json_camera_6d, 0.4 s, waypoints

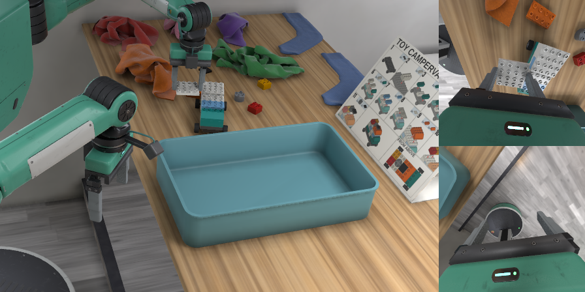R -207 93 1226, -10 81 57, -27 53 -80, 110. L -90 -170 1826, -12 82 57, 99 3 17, 63. Base. Camera 1025, 10 -81 -57
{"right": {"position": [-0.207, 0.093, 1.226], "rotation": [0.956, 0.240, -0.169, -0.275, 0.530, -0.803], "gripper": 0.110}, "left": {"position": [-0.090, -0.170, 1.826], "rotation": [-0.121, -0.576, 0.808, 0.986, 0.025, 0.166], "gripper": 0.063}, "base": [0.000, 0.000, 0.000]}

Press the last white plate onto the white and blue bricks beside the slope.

{"right": {"position": [-0.208, 0.093, 1.226], "rotation": [0.956, 0.241, -0.168, -0.275, 0.530, -0.803], "gripper": 0.110}, "left": {"position": [-0.019, -0.150, 1.813], "rotation": [-0.020, -0.574, 0.819, 0.994, 0.079, 0.079], "gripper": 0.053}, "base": [0.000, 0.000, 0.000]}
